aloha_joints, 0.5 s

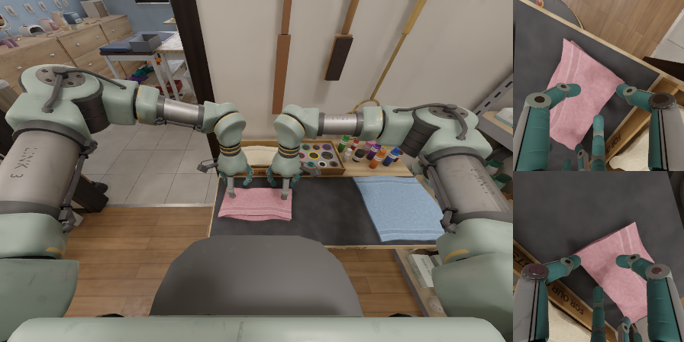R joints 91 26 -99 103 -116 101 110, 450 -93 57, -11 -1 -99, -42 91 4, 59, tips 0 -38 146, 33 19 147, -33 19 146. L joints 103 20 -115 101 -99 82 106, 456 73 60, -10 0 -99, 56 82 -6, 60, tips 0 38 146, 33 -19 147, -32 -19 147. Torso joints 267. Base. Head 0 49. Camera 105 0 540, 66 0 -75, 0 -100 0
[1.793, 0.357, -2.005, 1.767, -1.730, 1.434, 1.856, 0.42, 0.000, 0.038, 0.146, 0.033, -0.019, 0.147, -0.032, -0.019, 0.147, 1.594, 0.458, -1.726, 1.806, -2.026, 1.760, 1.923, 0.42, 0.000, -0.038, 0.146, 0.033, 0.019, 0.147, -0.033, 0.019, 0.146, 0.267, 0.000, 0.000, 0.000, 0.000, 0.849]

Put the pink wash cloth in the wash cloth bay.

[1.760, 0.310, -2.008, 1.590, -1.688, 1.469, 1.785, 0.42, 0.000, 0.038, 0.146, 0.033, -0.019, 0.146, -0.033, -0.019, 0.147, 1.593, 0.427, -1.745, 1.645, -1.985, 1.744, 1.716, 0.42, 0.000, -0.038, 0.146, 0.033, 0.019, 0.147, -0.033, 0.019, 0.146, 0.267, 0.000, 0.000, 0.000, -0.001, 0.849]
